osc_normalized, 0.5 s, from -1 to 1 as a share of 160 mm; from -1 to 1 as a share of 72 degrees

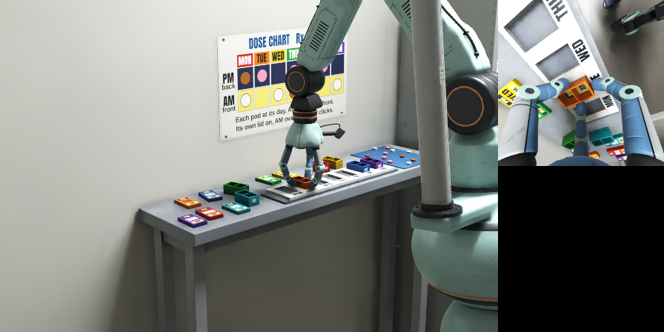R 402 75 881, 0 0 -100, -52 86 0, 41, tips 0 -29 147, 24 14 146, -25 14 147. Base. Camera -861 1261 1416, 75 -60 -28, -63 -78 -2

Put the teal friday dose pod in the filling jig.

[0.010, 0.124, 0.187, 0.000, 0.000, 0.000, 0.28, 0.000, -0.034, 0.000, 0.031, 0.019, 0.000, -0.023, 0.018, 0.000, 0.000, 0.000, 0.000]
